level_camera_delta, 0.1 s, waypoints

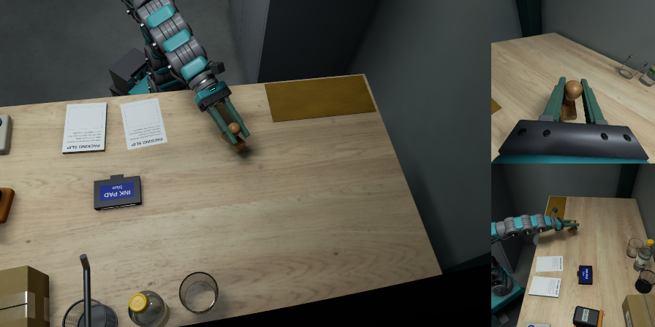R 41 807 484, 57 33 -75, -76 -13 -64, 30. Camera 1808, 6 89 45, 100 -7 0

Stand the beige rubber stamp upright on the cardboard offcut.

R560500545500485499470
